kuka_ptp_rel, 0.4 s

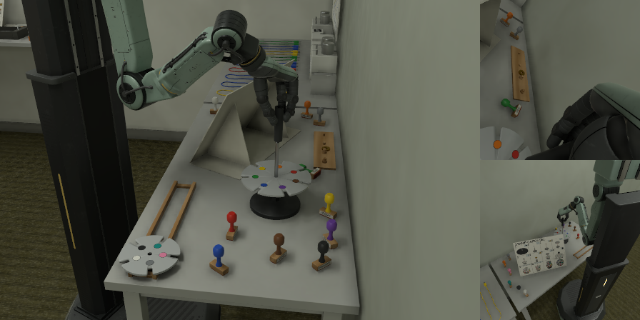R joints 2 0 129 35 -103 -63, 479 101 266, 22 -4 -97, 30 95 3, 13, tips 20 39 148, 31 71 150, 8 70 150, -14 52 67. Torso joints 798. Base. Camera 962 -879 728, -46 75 -47, 86 52 0

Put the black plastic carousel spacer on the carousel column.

PTP_REL {A1 0.02, A2 -0.61, A3 -0.99, A4 -0.18, A5 1.29, A6 -0.93}
GRIP(0.0)
